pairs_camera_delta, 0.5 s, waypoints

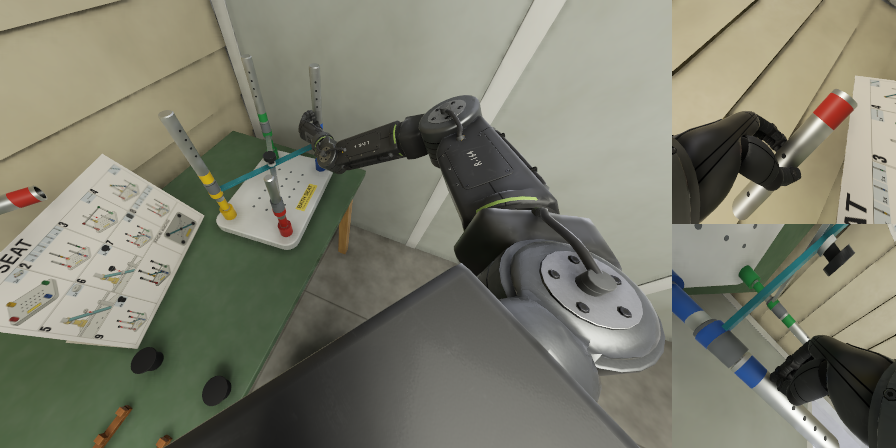R -67 -326 712, 19 -84 51, -98 -13 15, 0, tips 12 40 100, 21 42 105, 3 41 105, -11 42 102, -23 44 92. L -662 -15 399, -49 22 85, 45 89 3, 24, tips 12 -20 105, 17 -57 105, 4 -56 106, -11 -56 101, -23 -53 92. Base. Camera 651, 0 -57 -82

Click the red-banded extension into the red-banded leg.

R: position x=+1 y=+2 z=+6 rotation rx=-0.1 ry=+0.0 rz=+0.0 thumb thumb_x=-4 thumb_y=-2 thumb_z=+0 index index_x=+0 index_y=+0 index_z=+0 middle middle_x=+0 middle_y=+1 middle_z=+0 ring ring_x=+0 ring_y=+1 ring_z=+0 little little_x=+0 little_y=+0 little_z=+0 | L: position x=+0 y=+0 z=+0 rotation rx=-0.1 ry=-0.1 rz=+0.0 grip=-15 thumb thumb_x=-1 thumb_y=-28 thumb_z=-10 index index_x=+0 index_y=+15 index_z=-5 middle middle_x=+0 middle_y=+9 middle_z=-3 ring ring_x=+1 ring_y=+5 ring_z=-2 little little_x=+0 little_y=+0 little_z=+0 | base forward=+0 left=+0 turn_left=+0.0
